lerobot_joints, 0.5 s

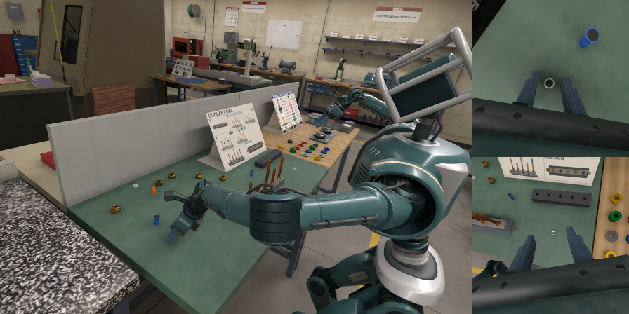R joints 74 101 -50 119 -77 72 2, 400 -404 264, 58 21 -79, 35 -94 1, 50. L joints 100 57 -123 92 -116 51 68, 572 391 18, 47 18 -86, 34 -94 -1, 36. Torso joints 373. Base. Camera 116 829 586, 46 -78 -42, -83 -54 10
{"right_j1.pos": 73.9, "right_j2.pos": 100.8, "right_j3.pos": -49.6, "right_j4.pos": 119.4, "right_j5.pos": -76.5, "right_j6.pos": 71.6, "right_j7.pos": 1.8, "right_grip.pos": 45, "left_j1.pos": 99.9, "left_j2.pos": 57.4, "left_j3.pos": -122.5, "left_j4.pos": 91.6, "left_j5.pos": -116.0, "left_j6.pos": 50.6, "left_j7.pos": 68.3, "left_grip.pos": 33, "t1.pos": 373.2, "forward.pos": 0.0, "left.pos": 0.0, "turn_left.pos": 0.0}

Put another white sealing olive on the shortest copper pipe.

{"right_j1.pos": 73.9, "right_j2.pos": 100.8, "right_j3.pos": -49.6, "right_j4.pos": 119.4, "right_j5.pos": -76.5, "right_j6.pos": 71.6, "right_j7.pos": 1.8, "right_grip.pos": 45, "left_j1.pos": 99.8, "left_j2.pos": 57.5, "left_j3.pos": -122.5, "left_j4.pos": 91.7, "left_j5.pos": -116.2, "left_j6.pos": 50.6, "left_j7.pos": 68.4, "left_grip.pos": 0, "t1.pos": 373.3, "forward.pos": -0.1, "left.pos": 0.2, "turn_left.pos": 0.0}
